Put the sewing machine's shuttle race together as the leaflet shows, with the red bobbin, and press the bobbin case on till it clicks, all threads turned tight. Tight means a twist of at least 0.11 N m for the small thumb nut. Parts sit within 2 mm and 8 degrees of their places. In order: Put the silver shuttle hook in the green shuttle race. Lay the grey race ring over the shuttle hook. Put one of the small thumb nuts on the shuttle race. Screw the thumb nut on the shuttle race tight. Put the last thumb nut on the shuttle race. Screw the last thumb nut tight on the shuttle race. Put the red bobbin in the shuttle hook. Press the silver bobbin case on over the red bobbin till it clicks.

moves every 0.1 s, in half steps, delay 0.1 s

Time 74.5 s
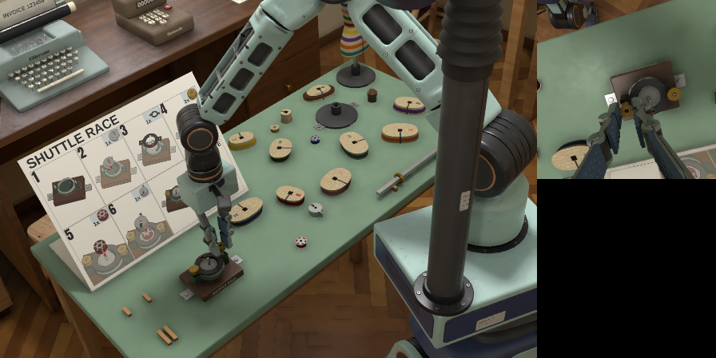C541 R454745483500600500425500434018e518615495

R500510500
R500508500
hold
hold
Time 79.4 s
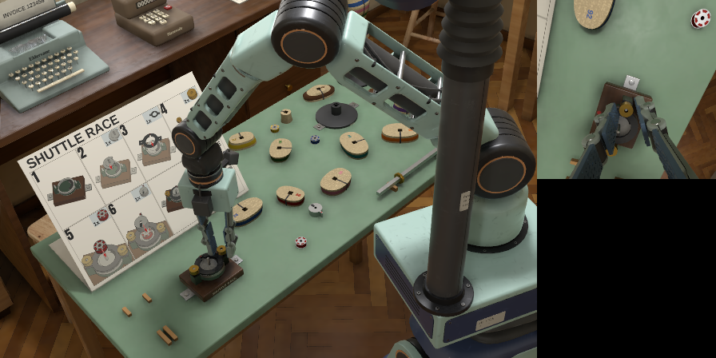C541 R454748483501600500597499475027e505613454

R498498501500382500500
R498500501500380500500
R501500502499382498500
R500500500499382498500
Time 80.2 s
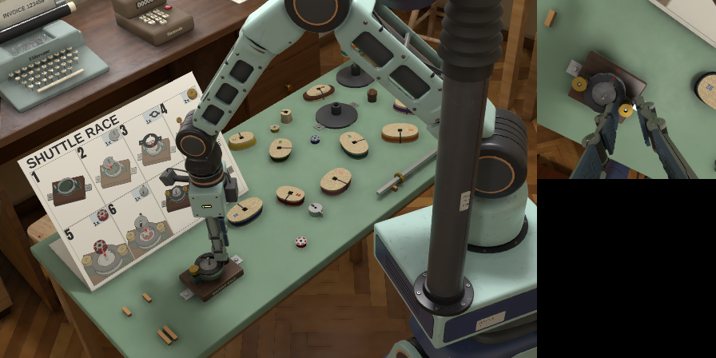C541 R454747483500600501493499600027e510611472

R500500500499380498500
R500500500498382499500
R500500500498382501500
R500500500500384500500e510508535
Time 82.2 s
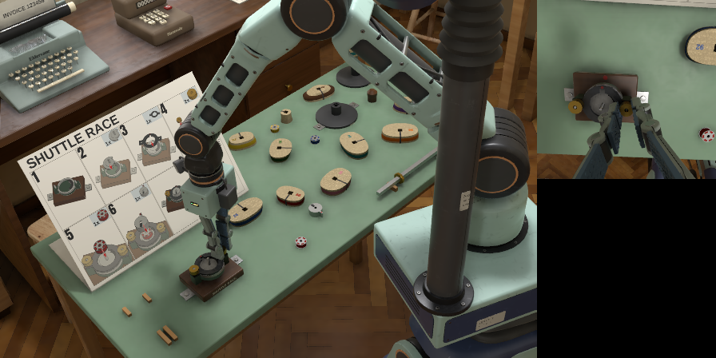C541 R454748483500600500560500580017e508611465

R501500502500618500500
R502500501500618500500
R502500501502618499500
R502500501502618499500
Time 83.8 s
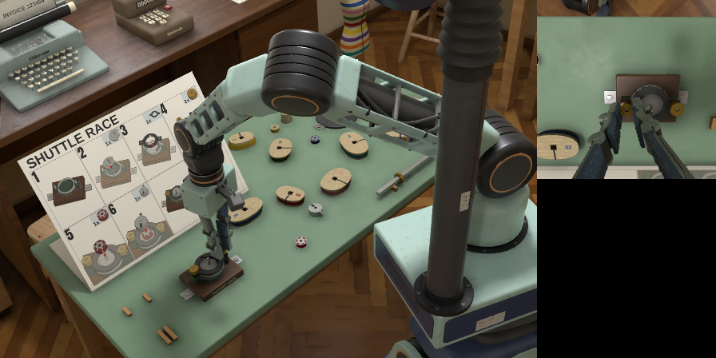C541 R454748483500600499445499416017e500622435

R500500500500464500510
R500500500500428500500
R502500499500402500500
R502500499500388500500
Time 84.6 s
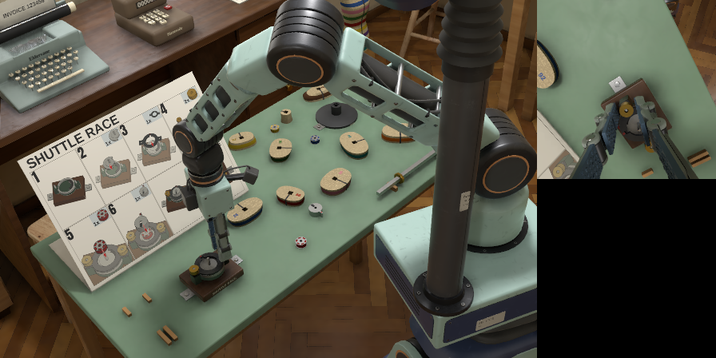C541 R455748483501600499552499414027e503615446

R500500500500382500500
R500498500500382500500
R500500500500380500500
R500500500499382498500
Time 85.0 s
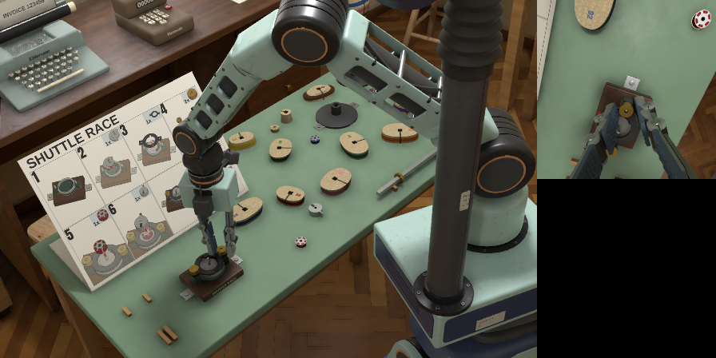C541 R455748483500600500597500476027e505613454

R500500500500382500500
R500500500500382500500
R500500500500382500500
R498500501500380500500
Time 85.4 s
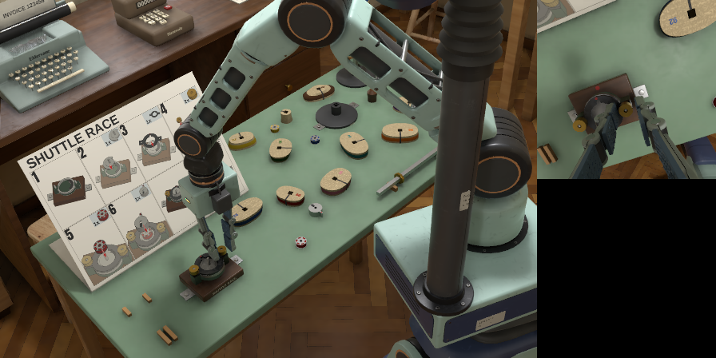C541 R455748483500600501573499568027e508611463

R500500500499380498500
R500500500499382498500
R500500500500382500500
R500500500500380500500
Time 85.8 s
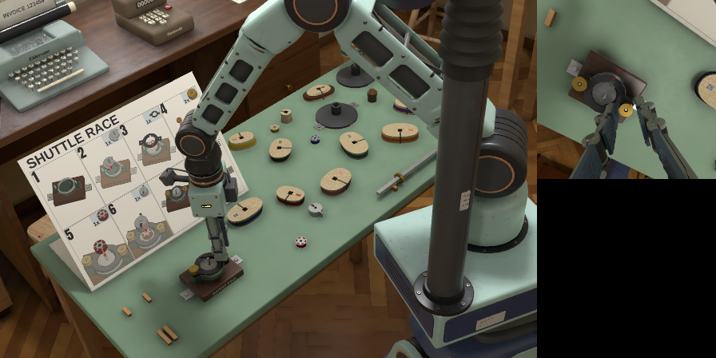C541 R454748483500600501493499600027e510611472

R500500500500382500500e510504537
R500500500499382498500
R500500500499382498500
R500500500500384500500
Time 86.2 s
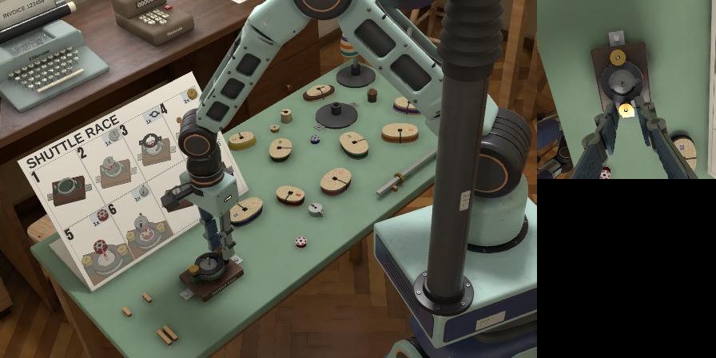C541 R454747483499600501425499566027e513612480

R500500500498394501500
R499500498500420500485
R500500500500484500500
R500500500500552500500
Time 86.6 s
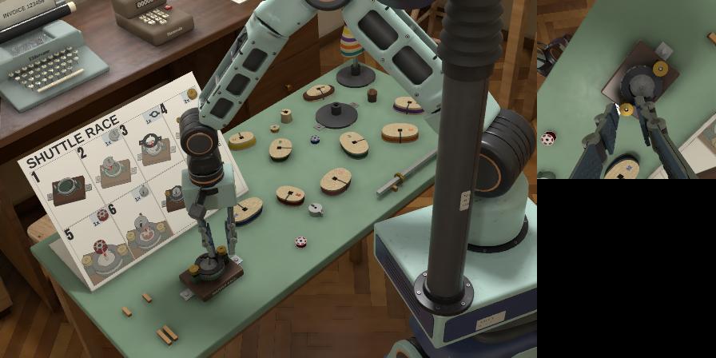C541 R454747483500600500400500491027e515614489

R500500500500594500500
R500500500500612500500
R500500500500618500500
R500500500500620500500e486492450
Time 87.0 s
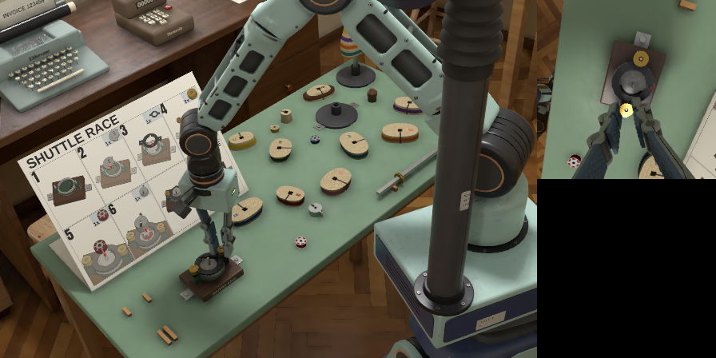C541 R454747483500600500409500541018e513612483

R500500500500620500500
R500500500502618499500
R500500500502620499500
R501500502502618499500
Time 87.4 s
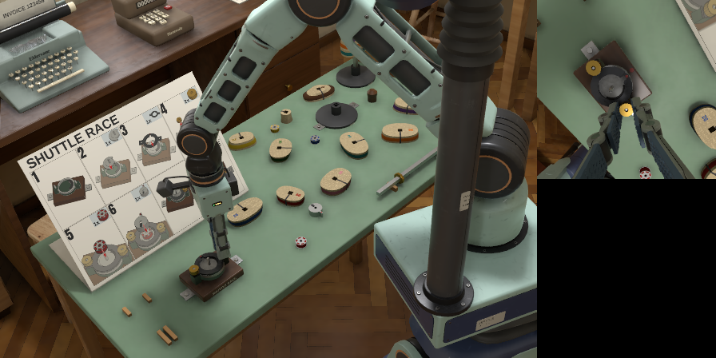C541 R454748483500600500475500597017e511611473

R501500502500618500500
R501500502500618500500
R501500502502618499500
R502500501502620499500
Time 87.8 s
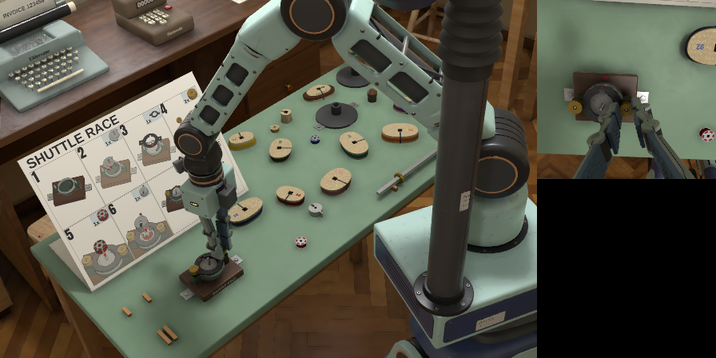C541 R454748483500600500560500580017e508611465

R502500499502618499500
R502500499500618500500
R502500499500618500500
R502500499502618499500e488512451
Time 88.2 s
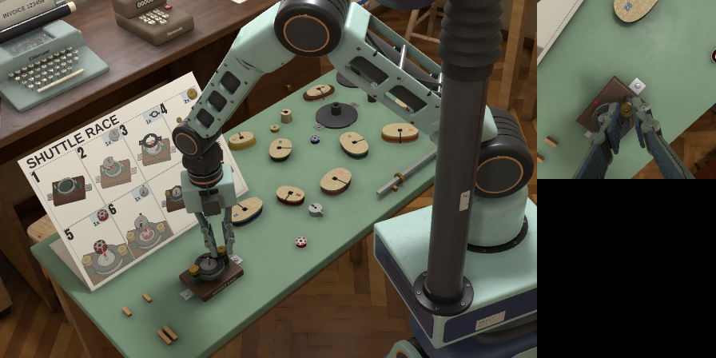C541 R454748483501600500600499503017e506612457

R502500499502618499500
R502500499500618500500
R502500499500618500500
R500500500500620500500
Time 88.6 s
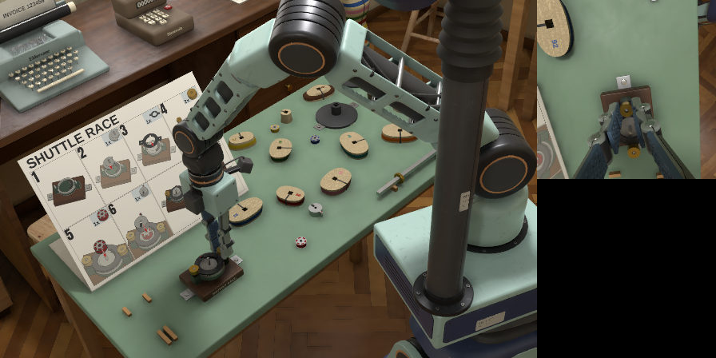C541 R455748483500600499566499425017e504615448

R500500500502620499500
R500500500502616499500e486524452
R500500500500604500500
R500500500500586500500
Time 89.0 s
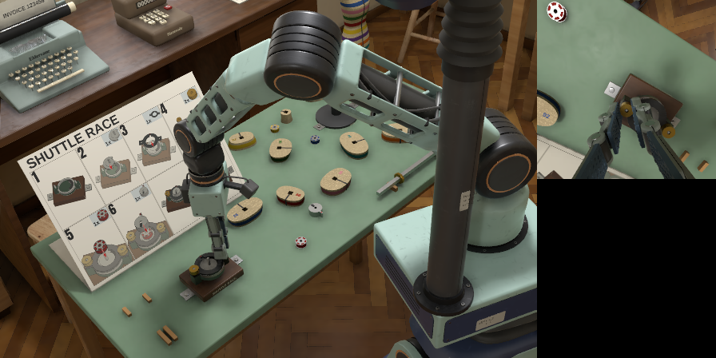C541 R455748483500600499484499401017e501619439

R500500500500550500500
R500500500500518500500
hold
hold
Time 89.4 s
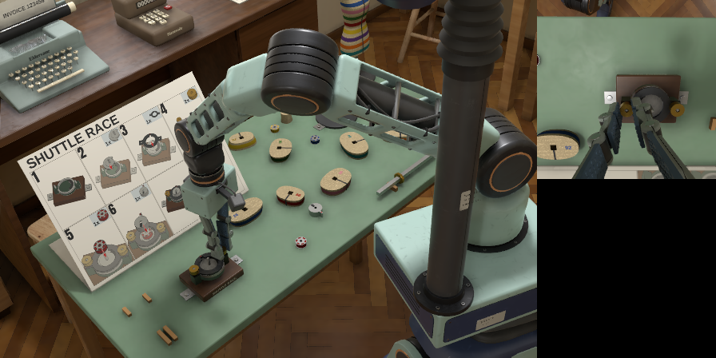C541 R455748483500600499445499416017e500621435

R500500500500464500510
R500500500502426499500
R501500502502402499500
R500500500500388500500e509484533
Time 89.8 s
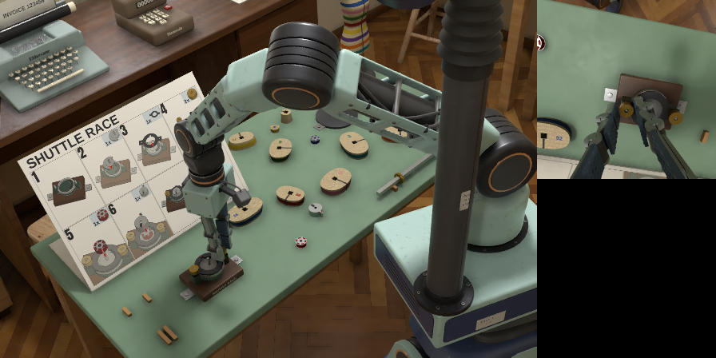C541 R455748483500600500469500405028e501620437

R500500500499382498500
R500500500499382498500
R500498500500382500500
R500498500500380500500
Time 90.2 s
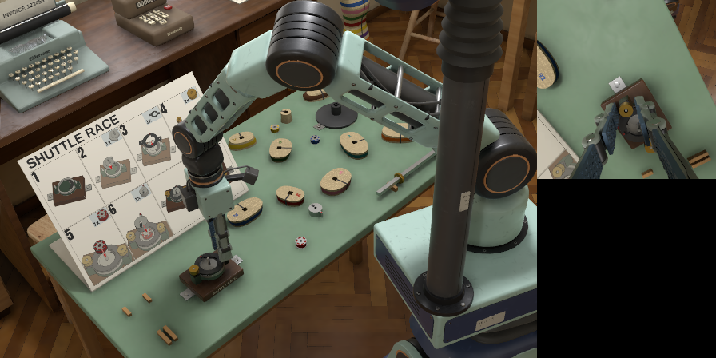C541 R455748483501600500542500409027e503616445

R500500500500382500500
R500500500499382498500
R501500502499382498500
R500500500500380500500
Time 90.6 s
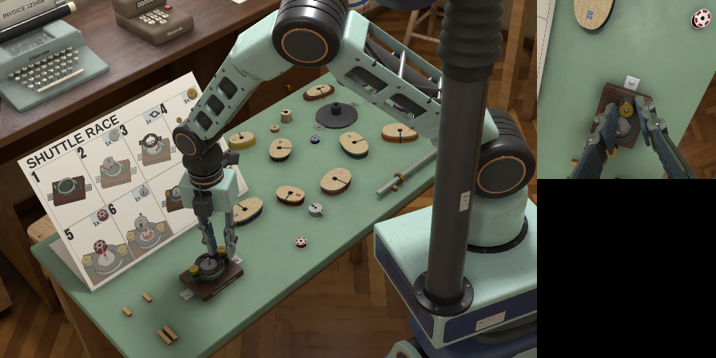C541 R455748483500600500597500475027e505613454

R500500500498382501500
R500500500499382498500
R499500502499380498500
R500500500500380500500
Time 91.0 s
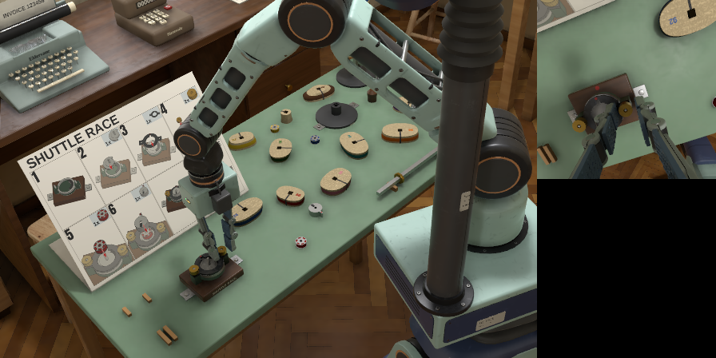C541 R455748483501600501573499568027e508611463

R500498500500382500500e510496537
R500498500500382500500
R500500500499382498500
R500502500499382498500
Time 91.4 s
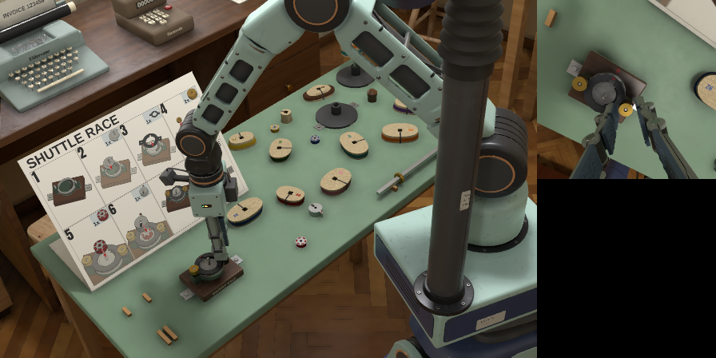C541 R454747483500600501492499600027e510610471

R498500499498382501500
R500500500498382501500
R502500499500382500500e510508537
R502502499500384500500
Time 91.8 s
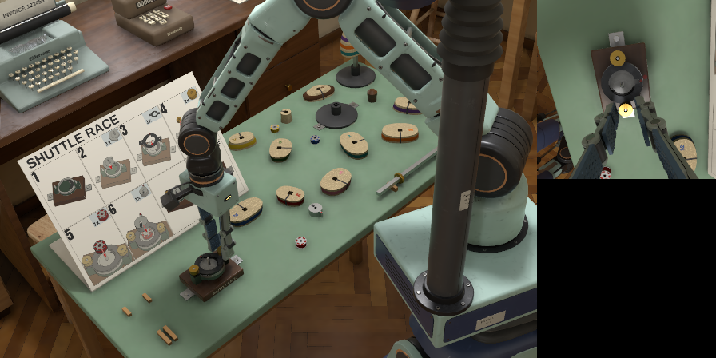C541 R454747483499600500418499557027e513612481

R499500498500396500500
R500500500500420500485
R500500500500486500500
R499500498500552500500
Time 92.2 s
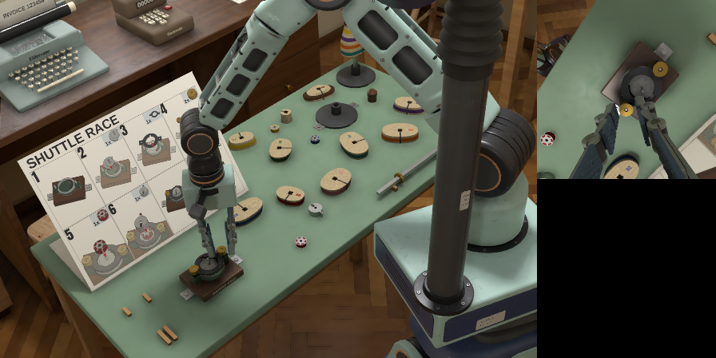C541 R454747483499600500400499491027e515613488

R500500500500594500500
R500500500500612500500
R500500500500618500500
R500500500500620500500
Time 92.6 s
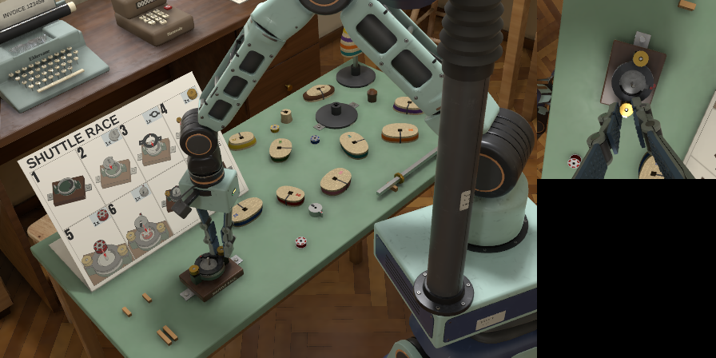C541 R454747483499600500409499542018e513612483

R500500500500620500500
R500500500500620500500
R500500500500618500500
R501500502502620499500e486500450
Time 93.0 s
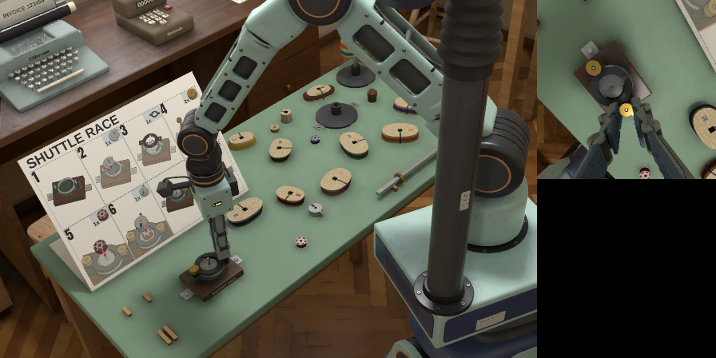C541 R454748483500600500475500597017e511611474

R501500502502618499500
R501500502500620500500
R501500502500620500500
R502500501502618499500
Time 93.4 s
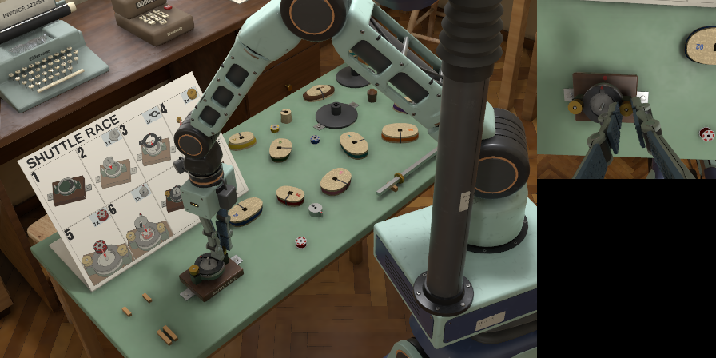C541 R454748483500600500560500580017e508611465

R502500499502618499500
R502500499502618499500
R502500499500620500500e486510452
R502500499500618500500
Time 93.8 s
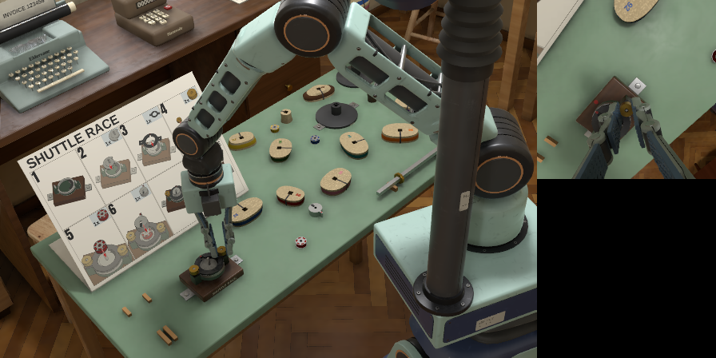C541 R454748483500600500600500504017e506612456

R502500499500618500500
R502500499500618500500
R502500499500618500500
R502500499499618498500
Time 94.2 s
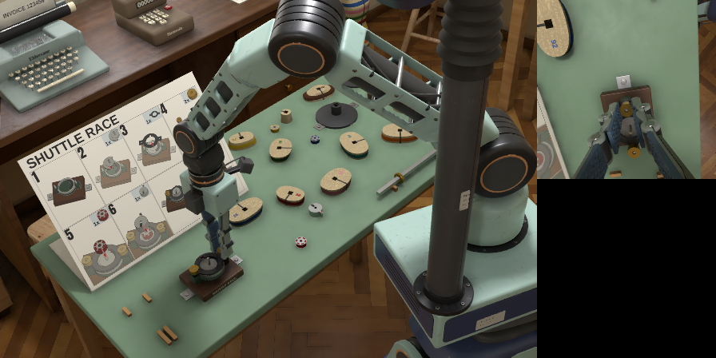C541 R454748483500600499566499425017e503615447

R500500500499620498500
R500500500502618499500
R500500500502604499500
R500500500500584500500e492522465
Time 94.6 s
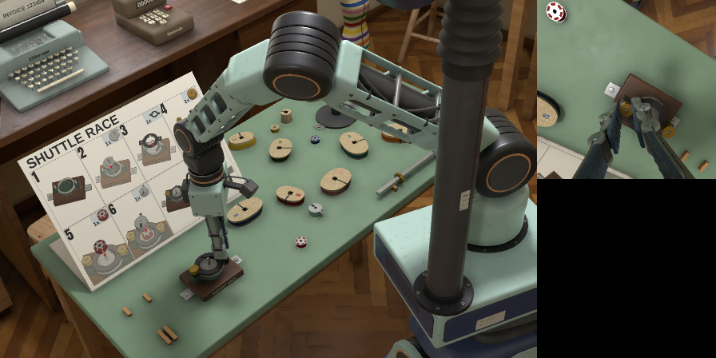C541 R455748483500600499483499402017e501619439

R500500500500550500500
R500500500500518500500
hold
hold
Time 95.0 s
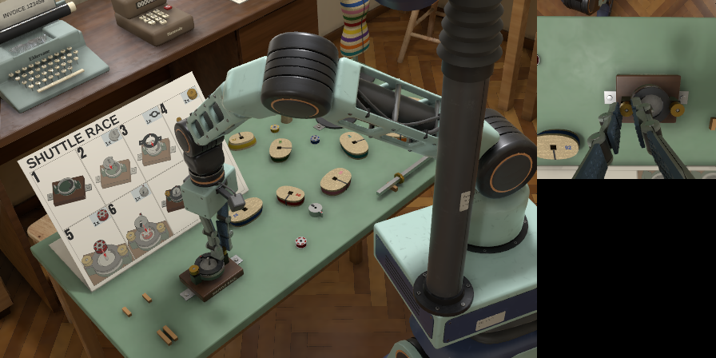C541 R455748483500600499445499416017e500622434

R500500500500478500510
R500500500500452500500
R500500500500420500500
R500500500502396499500
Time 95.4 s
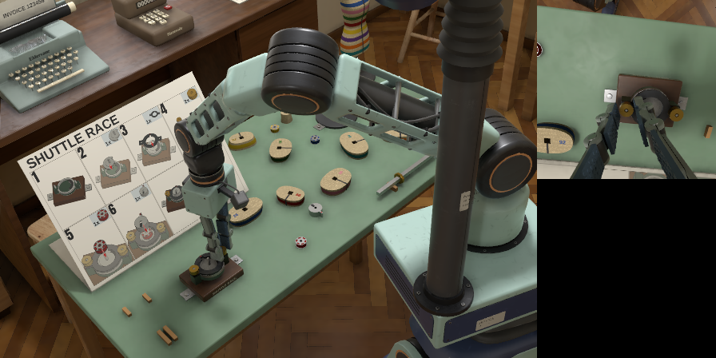C541 R455748483500600499460499408028e501621436

R500500500502386499500
R500500500500384500500
R501498502499384498500
R501498502499384498500
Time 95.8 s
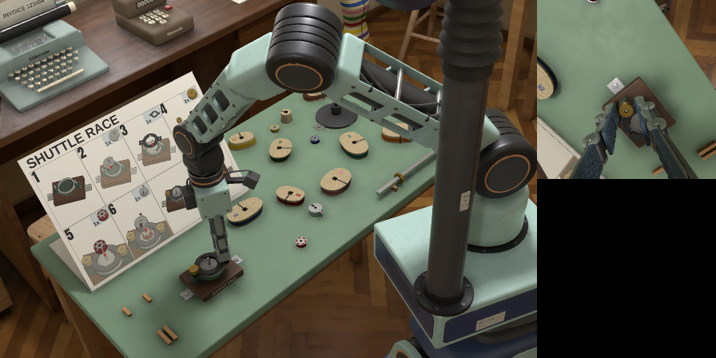C541 R455748483500600500539500408027e503616444

R500500500500384500500
R502500499500384500500
R500500500500382500500
R500500500499384498500e508492535
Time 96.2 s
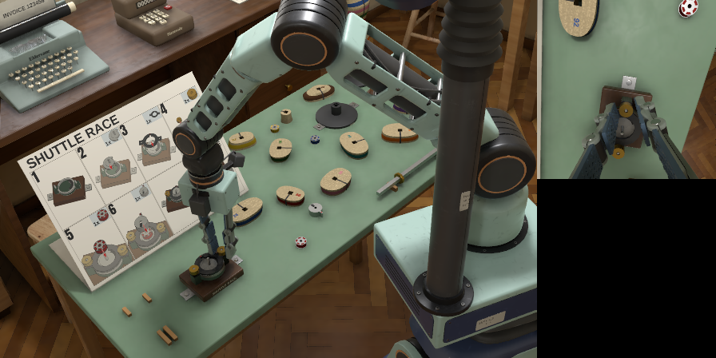C541 R455748483501600500596500471027e505613453

R500500500499384498500
R500500500500384500500
R501500502500384500500
R500500500499384498500
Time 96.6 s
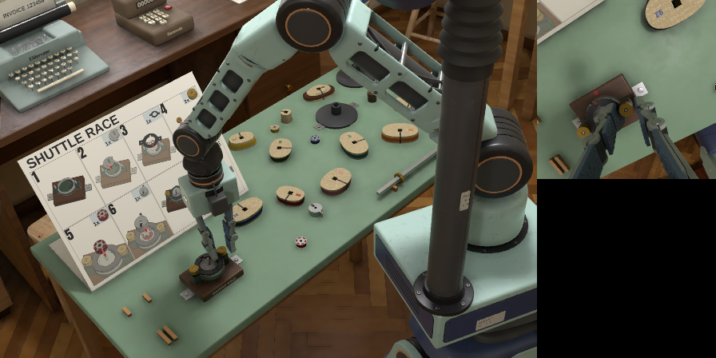C541 R455748483500600501584499555027e507611461

R498500501499384498500
R498500501498386501500
R500498500498386501500
R500500500500384500500
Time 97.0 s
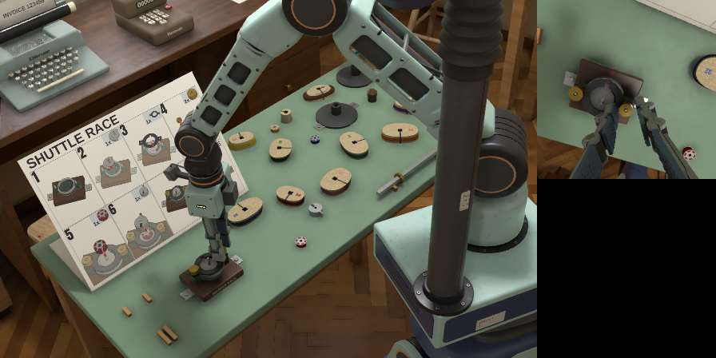C541 R454748483500600501513499599027e510611470

R500500500499384498500e509504533
R500500500499388498500
R499500498500410500500
R500500500500442500485
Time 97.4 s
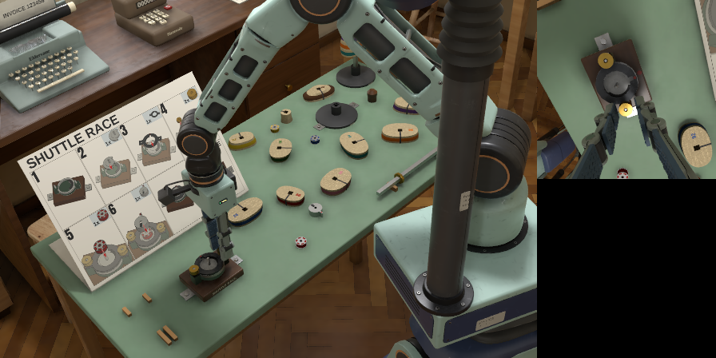C541 R454747483500600500433500574027e512611478

R500500500500490500500
R500500500500534500500
R500500500500576500500
R500500500500602500500
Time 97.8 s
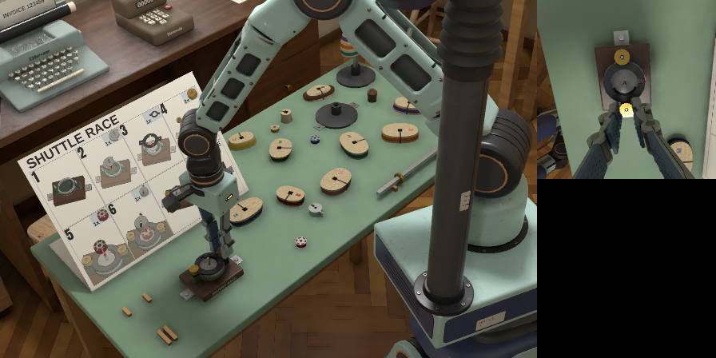C541 R454747483500600500424500565017e512612479

R500500500500614500500
R501500502500616500500
R501500502502614499500
R501500502502616499500
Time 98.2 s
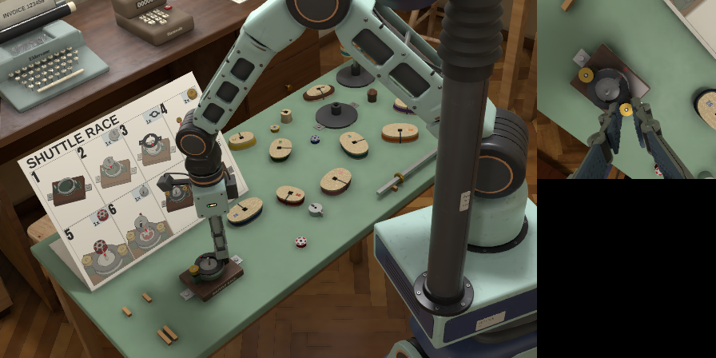C541 R454748483500600500494500600017e510611472

R501500502502616501500
R501500502502614501500
R501500502500612500500
R501500502500608500500e486506456
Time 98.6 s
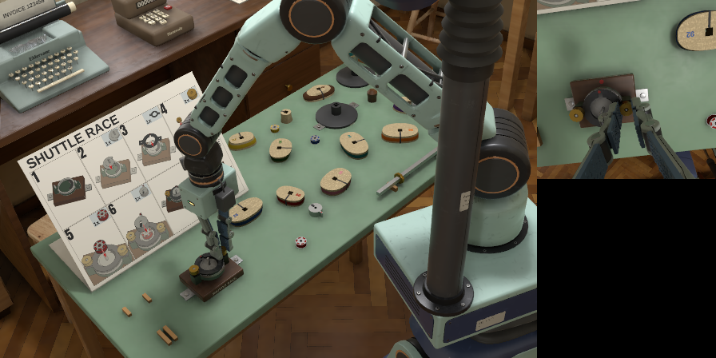C541 R454748483500600500565500576017e508611463

R502500501502588499500
R502500501502562499500
R502500501502532499500
hold
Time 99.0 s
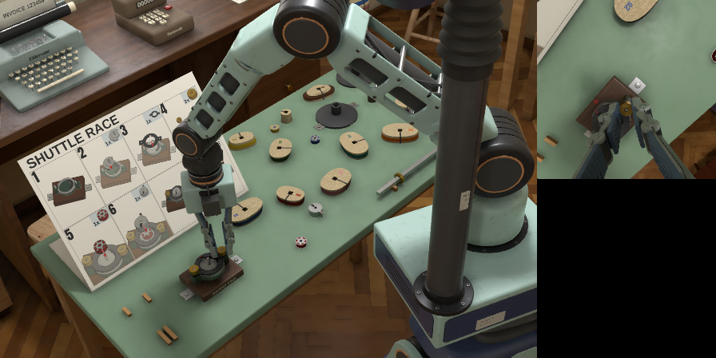C541 R454748483500600500599500510017e506612456

hold
R502500501500522500500
R502500501500548500500
R502500501500580500500
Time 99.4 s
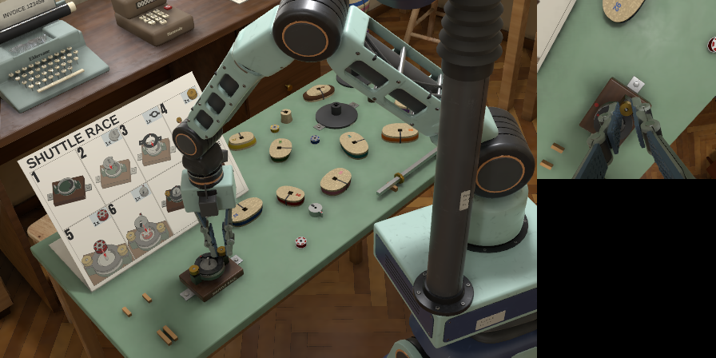C541 R454748483500600500600500499017e505612455

R502500501500600500500
R502500499500590500500
R502502499500566500500
R502502499499536498500
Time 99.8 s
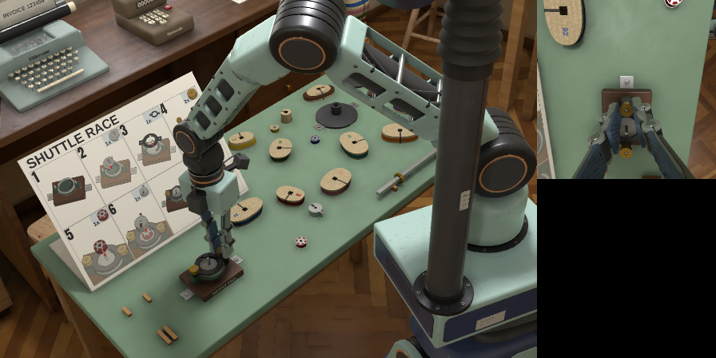C541 R455748483500600500581500441018e504614449

hold
hold
R499500498500500500510
R499500498500500500508
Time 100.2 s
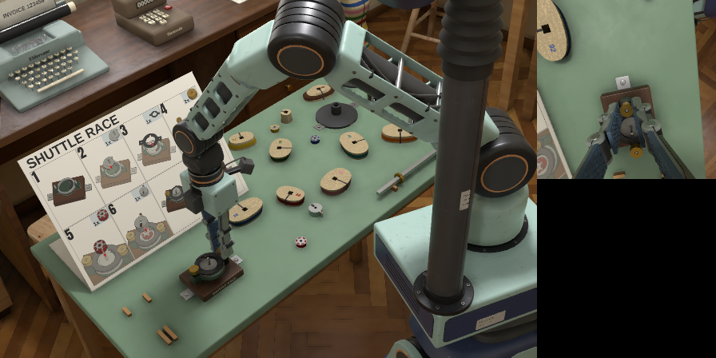C541 R455748484501600499570499429018e503615448

hold
R500500500
hold
hold
R500490500
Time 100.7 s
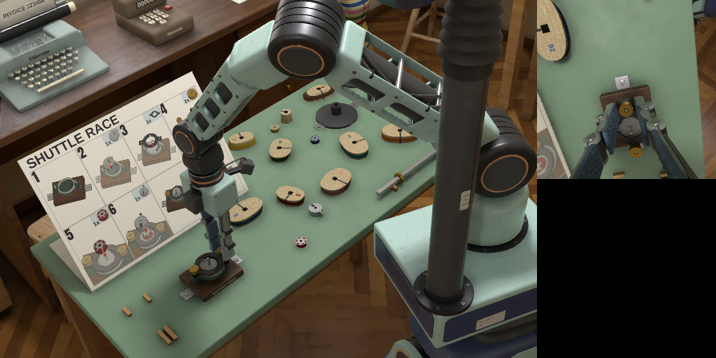C541 R455748483501600499570499429026e503615448

R500478500
R505464503
R514454504500500500513
R534462511500498500500
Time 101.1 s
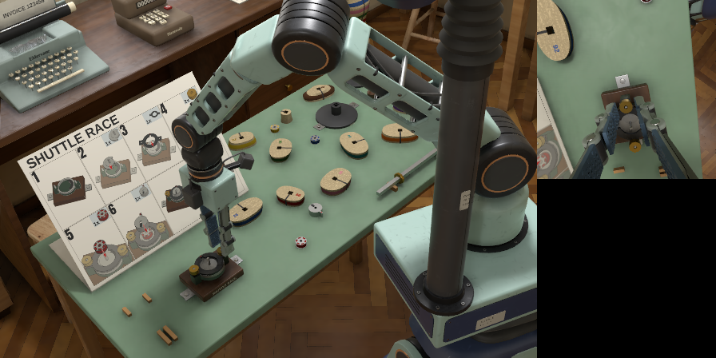C541 R455744483500600499570499429026e506612447

R553476518
R576490526500498500500
R597498533500496500500
R607506534
